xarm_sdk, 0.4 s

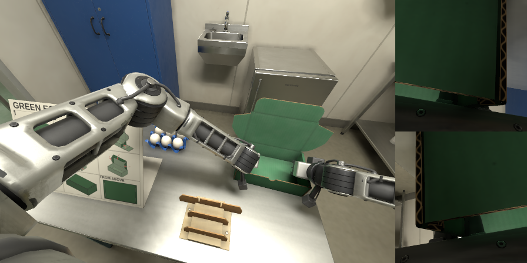R 521 -249 28, 65 -1 -76, 0 100 -1, 9. L 521 -29 26, 65 0 -76, 0 100 0, 9. Base. Head 16 45. Camera 117 23 529, 68 19 -71, 27 -96 0
right.set_servo_cartesian([520.8, -248.8, 28.1, -179.4, 40.5, -179.7])
right.set_gripper_position(71)
left.set_servo_cartesian([520.9, -28.5, 25.9, 179.9, 40.4, 179.8])
left.set_gripper_position(68)
base.move(0.0, 0.0, 0.0)
head.move(15.8, 44.9)

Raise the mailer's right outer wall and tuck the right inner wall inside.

right.set_servo_cartesian([520.7, -251.2, 13.7, -178.5, 39.7, -179.6])
right.set_gripper_position(48)
left.set_servo_cartesian([521.6, -28.3, 26.2, 179.8, 40.6, 179.5])
left.set_gripper_position(0)
base.move(-0.1, -0.1, 0.0)
